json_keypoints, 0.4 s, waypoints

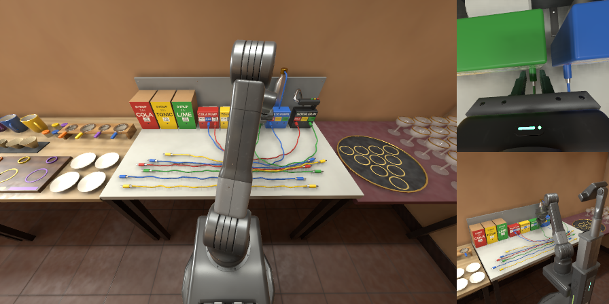R 683 -190 56, 44 0 -90, -1 -100 0, 27. Base. Head 0 46. Camera -86 -1 600, 70 0 -72, 0 -100 0
{"arm": {"points": [630.6, -189.7, 164.3, 683.6, -166.6, 56.5, 683.1, -214.0, 56.5]}, "base": [0.0, 0.0, 0.000], "head": [-0.003, 0.799]}

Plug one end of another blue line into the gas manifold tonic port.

{"arm": {"points": [591.7, -194.7, 205.6, 647.1, -178.9, 97.7, 640.2, -225.6, 97.6]}, "base": [-0.2, 0.0, 0.000]}
